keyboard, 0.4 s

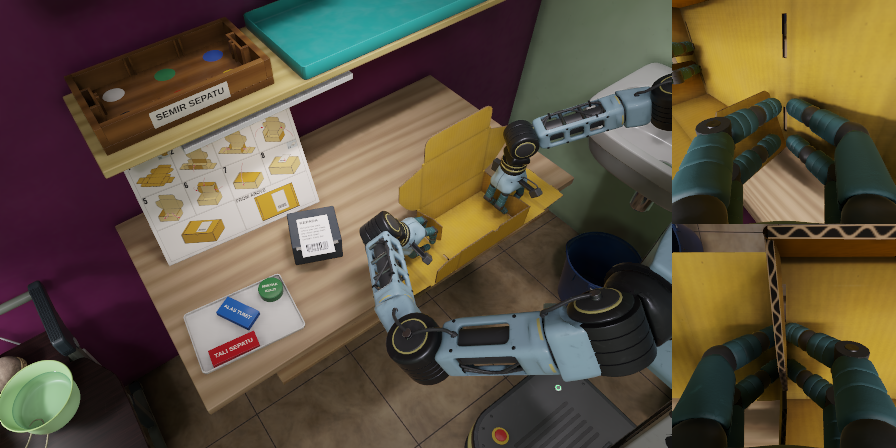R 373 1010 858, 0 100 0, -82 0 -57, 0, tips 17 -7 130, 19 6 130, -19 6 130, -19 -7 130. L 161 1000 747, 52 73 44, -62 68 -40, 3, tips 18 9 131, 19 -10 131, -19 -10 132, -19 10 131. Base. Camera 1786, -4 78 63, 100 5 0

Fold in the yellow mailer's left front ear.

L> a29 r6 s65 q2 l4
